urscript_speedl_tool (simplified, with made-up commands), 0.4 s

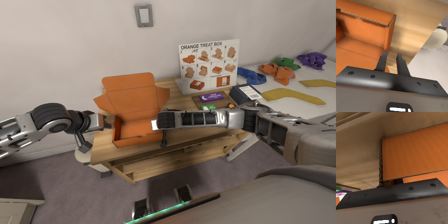R -28 495 325, -10 87 48, -98 0 -21, 10. L -273 412 261, 8 90 44, -97 16 -17, 26. Base. Head -15 50. Camera 516, 0 76 64, 100 0 0

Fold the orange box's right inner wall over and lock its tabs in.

right: speedl(in_tool([0.003, 0.000, 0.003, 0.00, 0.00, 0.00]), a=5)
right: rq_move(236)
left: speedl(in_tool([-0.034, 0.108, -0.050, 0.67, 0.33, -0.19]), a=5)
left: rq_move(195)
set_base([0.000, 0.000, 0.000])
set_head([0.00, 0.00])
